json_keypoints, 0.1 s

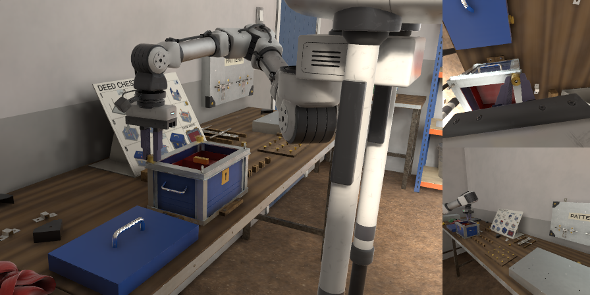R 575 114 143, 0 0 -100, 99 12 0, 18. Base. Camera -33 864 445, 47 -84 -28, -87 -49 2
{"arm": {"points": [574.7, 113.3, 262.6, 556.4, 111.2, 142.6, 593.9, 115.8, 142.7]}, "base": [0.0, 0.0, 0.000]}

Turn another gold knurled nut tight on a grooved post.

{"arm": {"points": [573.8, 113.5, 262.6, 550.0, 110.7, 142.5, 598.4, 116.6, 142.7]}, "base": [0.0, 0.1, 0.000]}
